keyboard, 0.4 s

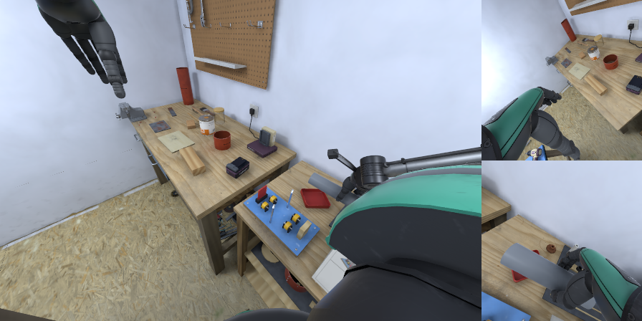R 369 453 376, -10 99 8, 77 3 64, 43, tips 14 18 124, 23 76 125, 7 77 125, -11 43 56, -22 42 51. L -241 81 344, 0 100 0, 50 0 -87, 96, tips 15 12 123, 21 -106 124, 4 -106 125, -13 -107 122, -28 -104 102. Base. Head -30 38. Camera 625, 0 62 78, 100 0 0

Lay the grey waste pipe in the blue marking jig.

R> a94 r6 w4 l1 x15
